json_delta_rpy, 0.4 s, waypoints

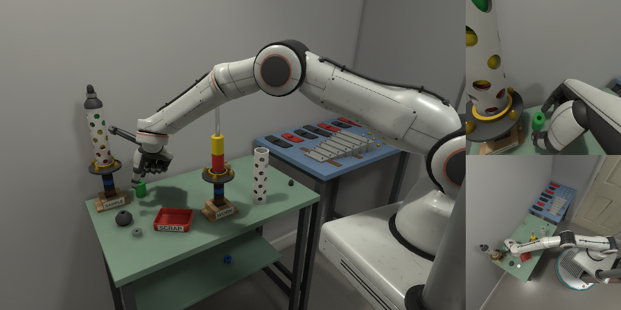R 761 503 806, 19 35 -92, 88 -48 0, 31, tips 21 30 176, 22 102 178, 9 62 105, -14 57 93, -31 55 85. Base. Camera -230 553 1330, 84 -34 -42, -38 -93 0

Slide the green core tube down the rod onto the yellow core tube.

{"arm": {"position": {"x": 6.4, "y": -0.1, "z": -6.7}, "rotation": {"roll": 0.0, "pitch": 0.0, "yaw": 0.1}, "thumb": {"thumb_x": 0.1, "thumb_y": 0.0, "thumb_z": 0.0}, "index": {"index_x": -0.1, "index_y": -1.3, "index_z": -0.1}, "middle": {"middle_x": -0.1, "middle_y": 0.2, "middle_z": 0.4}, "ring": {"ring_x": -0.1, "ring_y": 0.0, "ring_z": -0.2}, "little": {"little_x": 0.2, "little_y": 0.0, "little_z": 0.1}}, "base": {"forward": -0.1, "left": 0.0, "turn_left": 0.0}}
